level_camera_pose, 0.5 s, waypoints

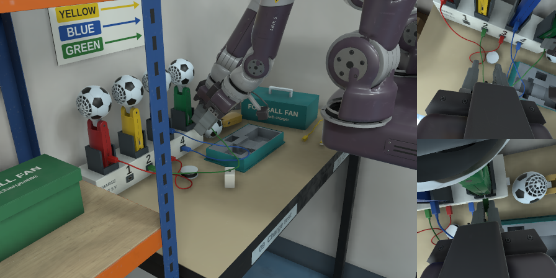R -40 438 1147, -43 86 28, 57 1 82, 11. L -19 380 935, -56 78 27, 43 0 90, 32. Base. Camera 553, -1 41 91, 100 2 0
R490610537457586528557501582011 L495595484444578527543500590032 B500500500

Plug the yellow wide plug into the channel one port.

R489609536457586528557501582000
